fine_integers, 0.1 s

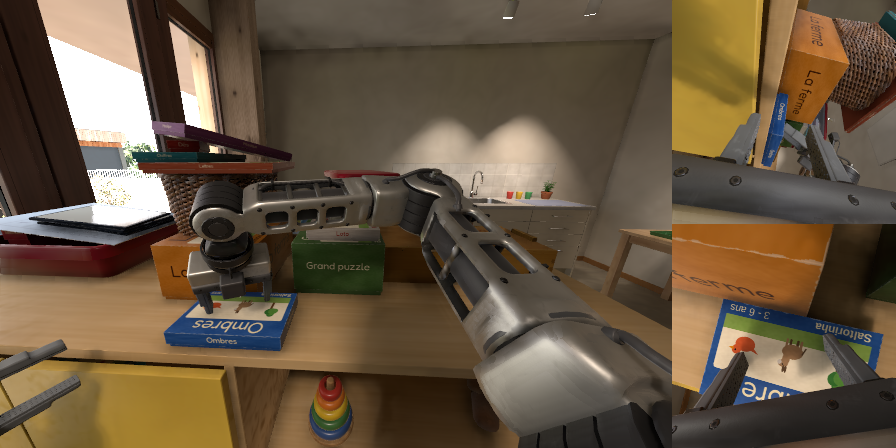R 500 -169 45, 42 -15 -90, -33 -94 0, 87. L 548 62 15, 31 -95 0, 0 0 100, 53. Camera 109 -63 294, 72 -64 -27, -66 -75 0
49978,-16862,4505,29447,-4984,6911,8744,54763,6250,1548,15583,2494,2436,5342

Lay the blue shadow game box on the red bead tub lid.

51172,-13905,4011,29481,-4985,6773,8754,55075,5709,1503,15577,2511,2441,5342
